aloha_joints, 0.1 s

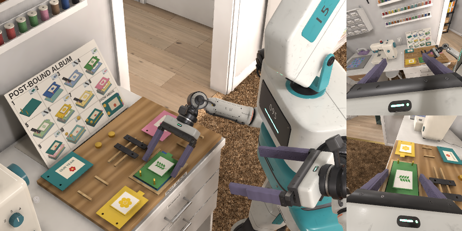R joints -17 6 21 124 -124 75 -53, 422 -219 46, 63 54 -56, 65 -76 0, 112. L joints 26 64 51 141 -60 90 15, 296 230 481, 66 -66 -37, -72 -69 -6, 128. Torso joints 364. Base. Camera 609 899 1279, -15 -73 -66, -98 21 -1
[0.455, 1.115, 0.886, 2.453, -1.049, 1.569, 0.269, 1.00, -0.290, 0.105, 0.363, 2.162, -2.156, 1.307, -0.919, 0.87, 0.364, 0.000, 0.000, 0.000]

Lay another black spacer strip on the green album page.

[0.455, 1.116, 0.886, 2.452, -1.049, 1.568, 0.269, 1.00, -0.271, 0.116, 0.373, 2.199, -2.157, 1.346, -0.874, 0.87, 0.363, 0.000, 0.000, 0.000]
